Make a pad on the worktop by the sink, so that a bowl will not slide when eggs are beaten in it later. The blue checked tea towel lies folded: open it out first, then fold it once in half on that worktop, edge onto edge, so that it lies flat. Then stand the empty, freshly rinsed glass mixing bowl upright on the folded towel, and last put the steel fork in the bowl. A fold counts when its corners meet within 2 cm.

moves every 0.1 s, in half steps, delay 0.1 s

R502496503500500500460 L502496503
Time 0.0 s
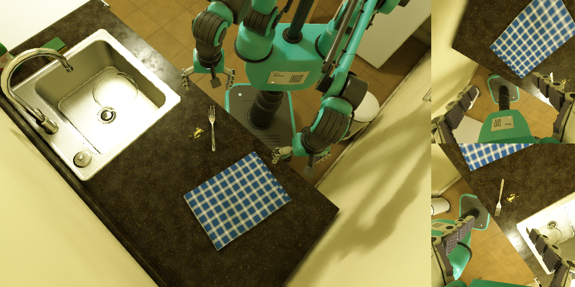C568 R500695375500600500400500499116e554615466 L567705317500600500400500499117e615632413

R508526497500498500460
R513574488500496500460
R519616479500494500500
R520634476500492500460
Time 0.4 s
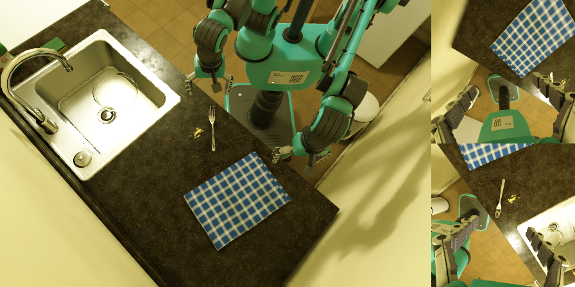C568 R502709372500600500400500496066e552614462 L567705317500600500400500499117e615632413

R519626479500494500460
R517612485500496500467
R513598491
R510592493
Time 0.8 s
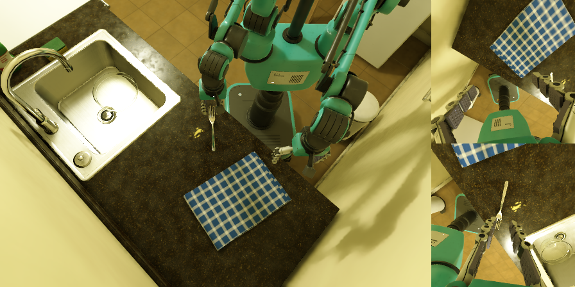C568 R504729369500600501400500494031e546615451 L567705317500600500400500499117e615632413

R508588494
R509588491
R508568494
R506538498
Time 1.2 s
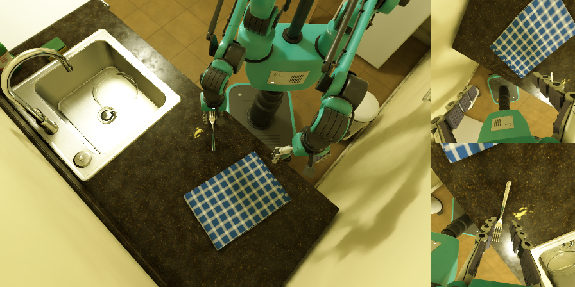C568 R505743368500600501400500494031e540617439 L567705317500600500400500499117e615632413

hold
R502498503
hold
hold
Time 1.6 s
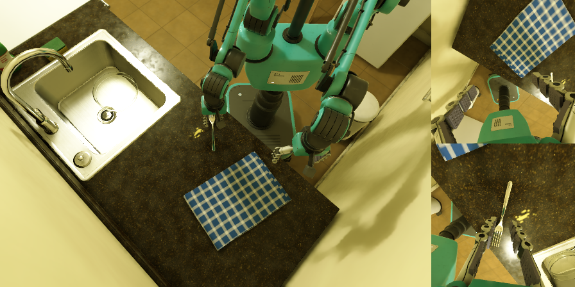C568 R505745368500600501400500494031e540617437 L567705317500600500400500499117e615632413

hold
hold
R502492503
hold
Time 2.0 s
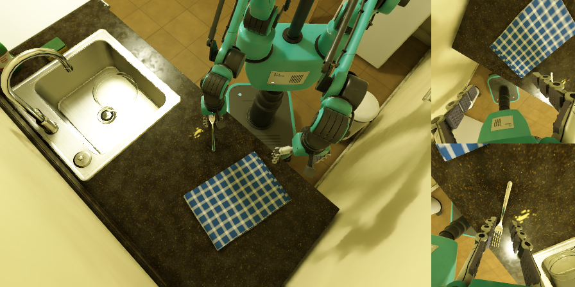C568 R505745368500600501400500494031e540617438 L567705317500600500400500499117e615632413

hold
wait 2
R503500500
R502504499
R502508496500502500500
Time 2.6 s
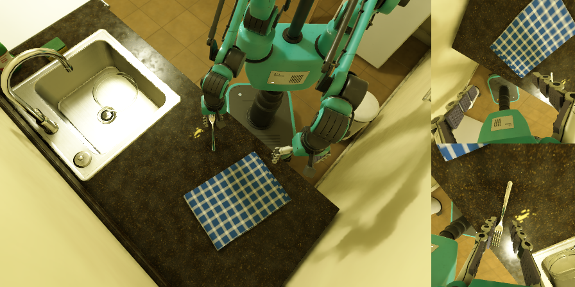C568 R505745368500600501400500494031e539618437 L567705317500600500400500499117e615632413

R502508496
R502510496501502502500
R502510496501502502500
R502510496
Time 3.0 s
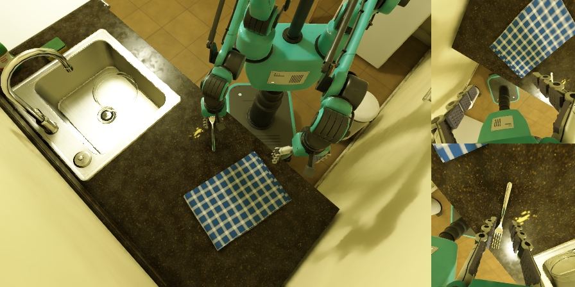C568 R505747367500600501400500495031e538618435 L567705317500600500400500499117e615632413

R502508496500502500500
R502508499500502500500
R502510499
R503510500
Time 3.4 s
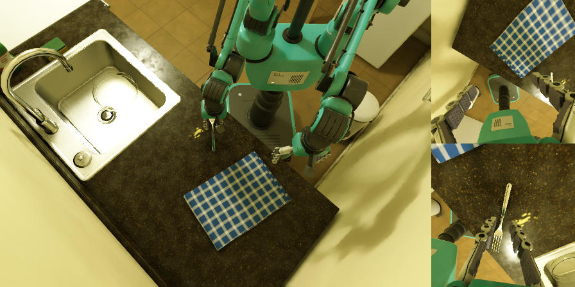C568 R505749366500600501400500496031e537619432 L567705317500600500400500499117e615632413

R503510500
R502510503
R501510502
R501510502
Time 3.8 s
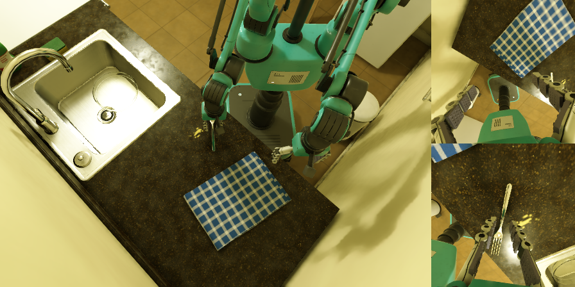C568 R506752366500600501400500496031e536620430 L567705317500600500400500499117e615632413

R501510502
R502510503
R502510503
R501510502
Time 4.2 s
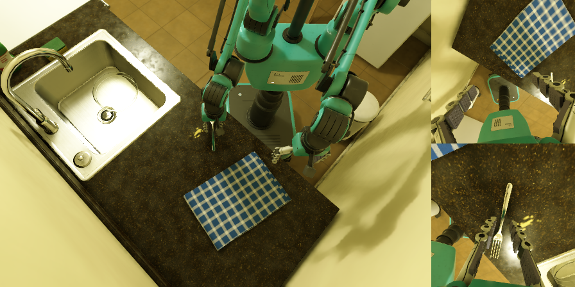C568 R506754366500600501400500496031e536621428 L567705317500600500400500499117e615632413

R501510502
R501510502
R502510503
R501510502
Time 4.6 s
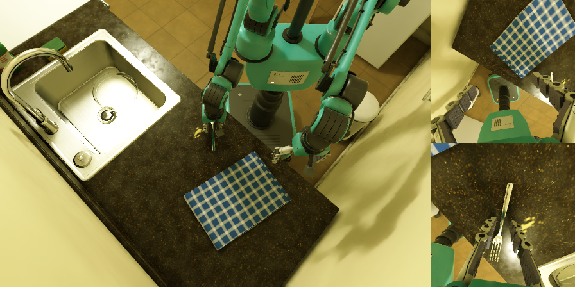C568 R505756366500600501400500496031e535622426 L567705317500600500400500499117e615632413

R501510502
R501508502
R501496502
hold
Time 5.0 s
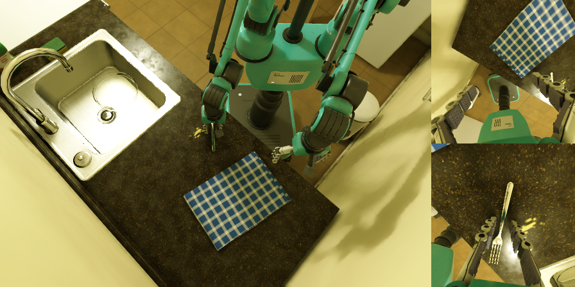C568 R505758366500600501400500496031e534622425 L567705317500600500400500499117e615632413

hold
hold
hold
hold
hold
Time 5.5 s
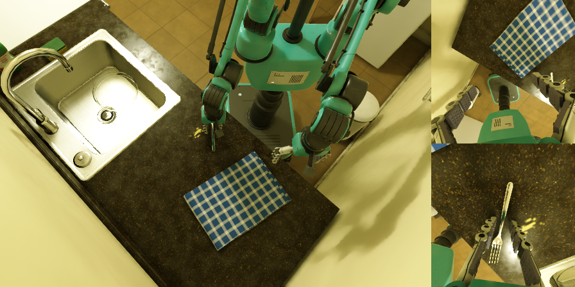C568 R505758366500600501400500496031e534622425 L567705317500600500400500499117e615632413

R504496502500502500475
hold
R504496502499502498468
hold
hold
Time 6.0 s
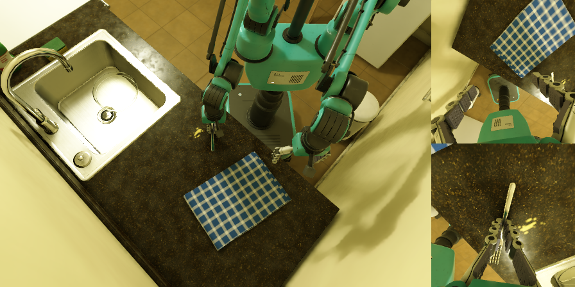C568 R506758366500600501400500497006e534622425 L567705317500600500400500499117e615632413

hold
R501494502
R501478502
R502460503
R503446508
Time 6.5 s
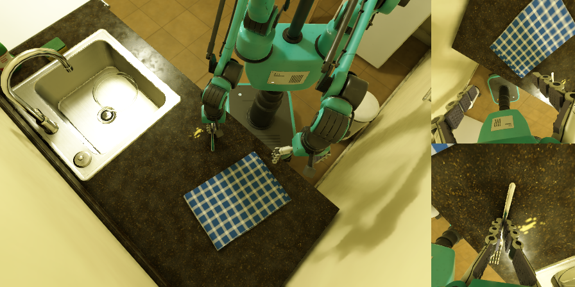C568 R506755366501600501400501497006e535621428 L567705317500600500400500499117e615632413

R505442514498494501500
R507452530498474501500
R510466547498450501500
R513480565501432502500
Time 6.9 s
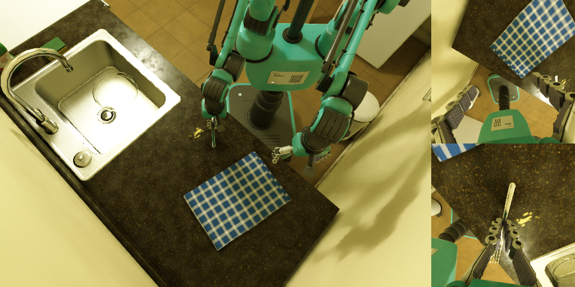C568 R506747369500600501401500489006e539617437 L567705317500600500400500499117e615632413

R516492573501424502500
R516504570501428502500
R514516557500440500500
R510532537500462500500
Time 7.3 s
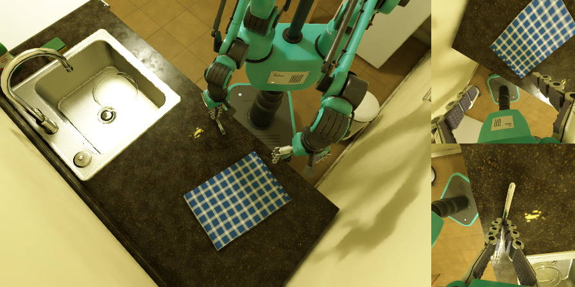C568 R509747381499600500416499445006e543616445 L567705317500600500400500499117e615632413

R504544519
R503546508
R502538503502500499516
R502524503
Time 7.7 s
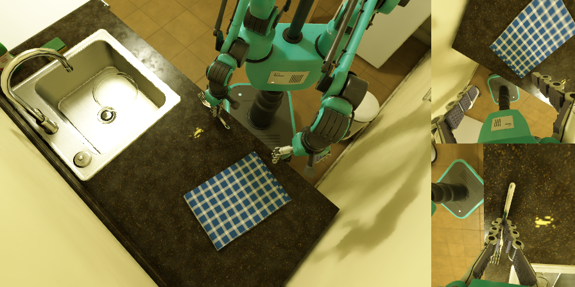C568 R509755383499600500421500439006e539618438 L567705317500600500400500499117e615632413

R502510503500500500529
R501502502
hold
hold
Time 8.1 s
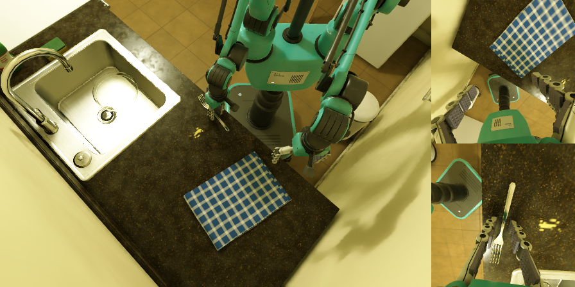C568 R509757384499600500421500439035e537618435 L567705317500600500400500499117e615632413

R501494502
R502482503
R502466503
R502444503
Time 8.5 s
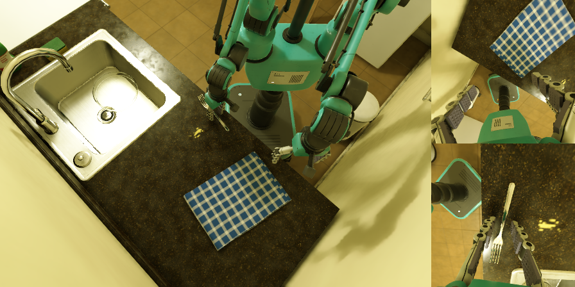C568 R509756383500600500421500439035e539617438 L567705317500600500400500499117e615632413

R502430503
R502444503
hold
hold
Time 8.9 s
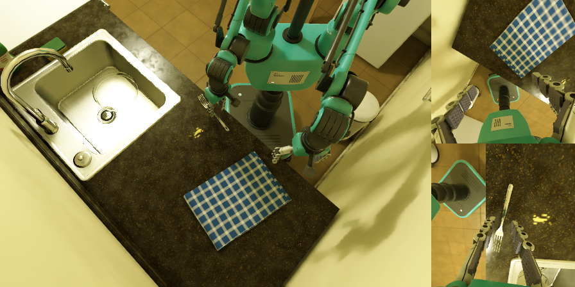C568 R509746384500600500421500439035e544615448 L567705317500600500400500499117e615632413

R502496499
hold
R506494495 L508498504500498500487
R532490462 L535506514500490500500
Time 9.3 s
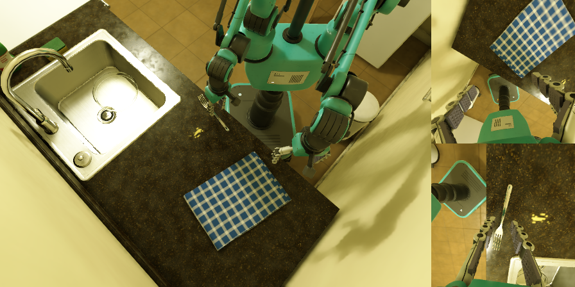C568 R509746383499600500421500439035e544615448 L567705317500600500400500499117e615632413

R557484422500502500500 L565514522500480500474
R579480391 L590522529500472500500
R588478379500504500500 L597524531500470500471
R588478379 L598524533500470500500
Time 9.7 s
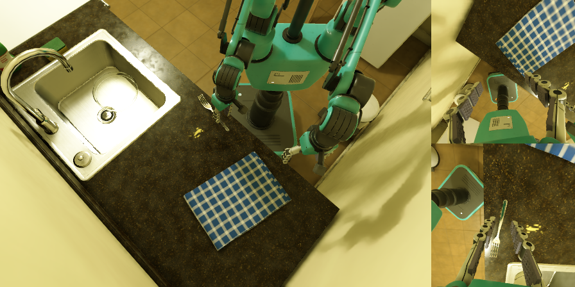C568 R520744367499600501420500440035e544616441 L580709321500600500401500485079e621627418

R588478379499504498500 L596524534500470500486
R588476379 L596524534500470500500
R587476378499504498500 L598524533500470500485
R587476378 L597524531500468500500
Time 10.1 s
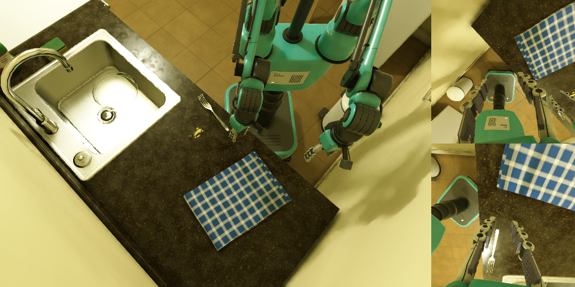C568 R535740346499600501419500441035e546619429 L597713326499600500406499467054e628622425

R587478378497504500500 L597524531502468499485
R587478378 L595526532502470499500
R587480378 L592524532502472499495
R581486384499504498500 L573518526499478498500
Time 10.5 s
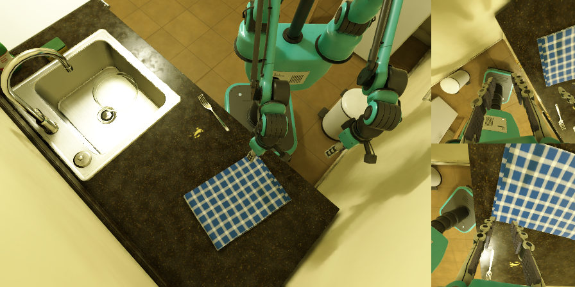C568 R550737325499600501418500442036e550625416 L613718331499600500413499450036e633620430

R577494392 L549510519499484498500
R565508406 L523504511
R557520419
R546536434
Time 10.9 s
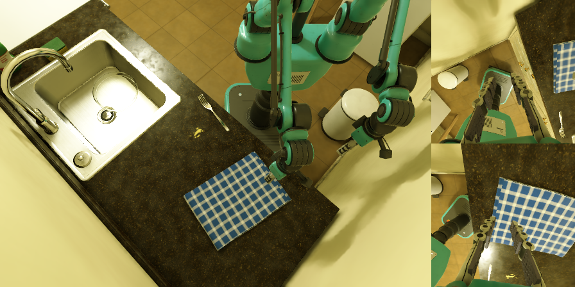C568 R561737309499600502417500444035e555634404 L619720334500600499417499444036e635619432

R539548445 L501496502
R533556454
R528554460497500500500
R520538473
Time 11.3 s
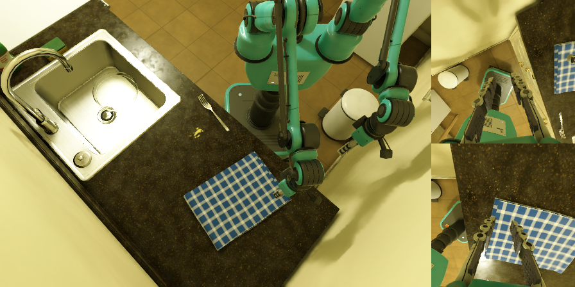C568 R568746299499600501417500444035e558643394 L619720334500600499417500444036e635619432

hold
hold
hold
hold
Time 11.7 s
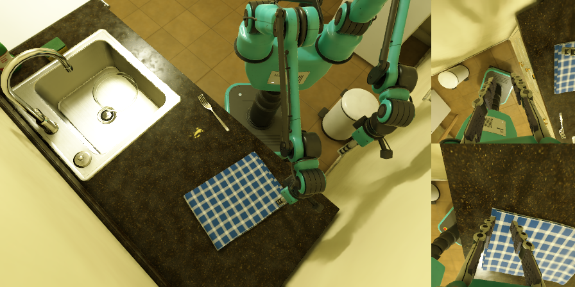C568 R570750296499600501417500444035e558645392 L619720334500600499417500444036e635619432

hold
R498498501
L500494503
hold
hold
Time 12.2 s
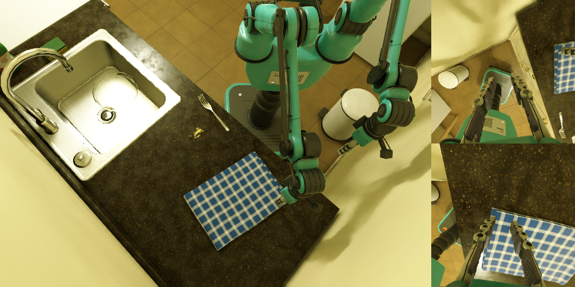C568 R569750296500600500417500444035e558645392 L619720334500600500417500444036e635619432

R500496503
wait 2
R502516499499502498500
R504534495
R504540492
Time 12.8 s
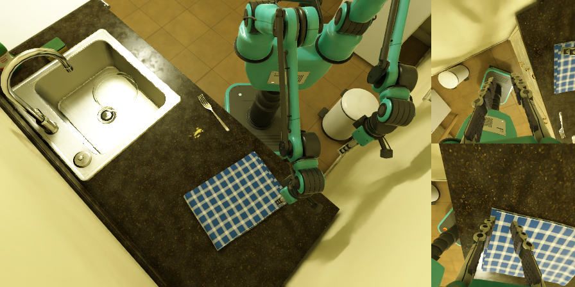C568 R570754296500600500417500445035e558646391 L619720334500600499417500444036e635619432

R502530496
hold
R500504503
hold
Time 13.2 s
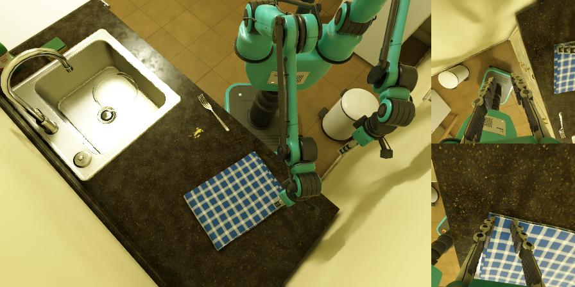C568 R570756295500600500417500445035e558648390 L619720334500600499417500444036e635619432

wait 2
R500500503500500500495
R500500503500502500490
R500500503500500500490
hold
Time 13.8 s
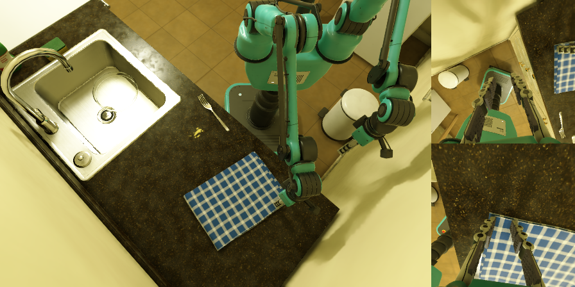C568 R570757295500600500416500445026e558648390 L619720334500600499417500444036e635619432

R501500502500500500497
R501502502500500500495
hold
R500502503500500500490
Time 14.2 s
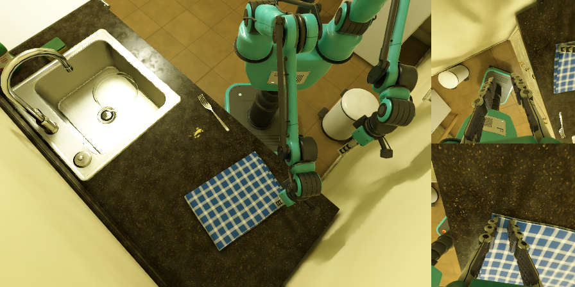C568 R570757295500600500417500445021e559648390 L619720334500600499417500444036e635619432

hold
R500500503500500500494
R501498502500500500494
R501498502500500500495
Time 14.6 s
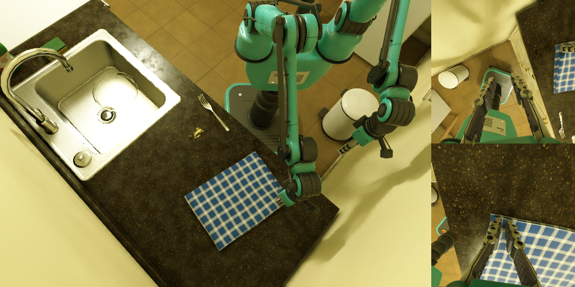C568 R570757295500600500417500445009e559648390 L619720334500600499417500444036e635619432

R501496502
hold
R500496503
hold
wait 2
